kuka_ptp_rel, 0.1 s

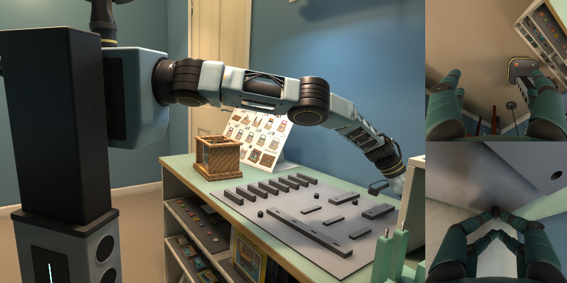R joints 65 79 -102 45 71 -45 -11, 327 -832 855, -3 -62 -78, 100 -4 -1, 11, tips 19 -14 130, 19 13 130, -19 7 131, -19 -4 131. L joints -2 103 21 106 109 -104 111, 385 420 1133, 0 0 -100, 0 -100 0, 112, tips 19 66 131, 19 -66 131, -19 -66 131, -19 66 131. Torso joints 712. Base. Camera -537 -507 1203, 92 33 -21, 34 -94 2

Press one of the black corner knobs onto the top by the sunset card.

R: PTP_REL {A1 1.22, A2 2.02, A3 0.40, A4 4.08, A5 -1.86, A6 -1.29, A7 0.68}
R: GRIP(0.0)
L: PTP_REL {A1 0.04, A2 -0.05, A3 -0.01, A4 0.02, A5 -0.03, A6 -0.03, A7 0.00}
